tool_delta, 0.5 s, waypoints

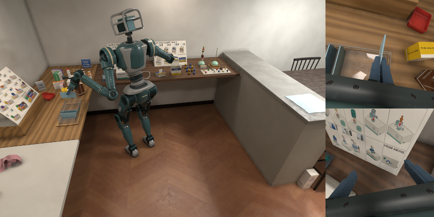R -259 789 2206, -47 76 44, 68 -1 74, 110. L -778 829 1373, -60 80 -6, -11 -1 99, 2. Base. Camera 1776, 0 58 81, 100 -1 0

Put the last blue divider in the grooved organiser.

R500500500 L473479513504500494498 B500500500
